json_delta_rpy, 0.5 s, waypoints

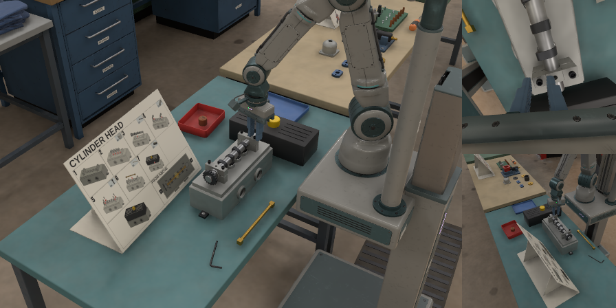R 385 106 157, 0 0 -100, 98 -21 0, 22. Camera -289 1296 1144, 43 -66 -61, -84 -54 0

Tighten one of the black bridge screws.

{"arm": {"position": {"x": 0.6, "y": 0.0, "z": 2.3}, "rotation": {"roll": 0.4, "pitch": 0.0, "yaw": 67.9}}}
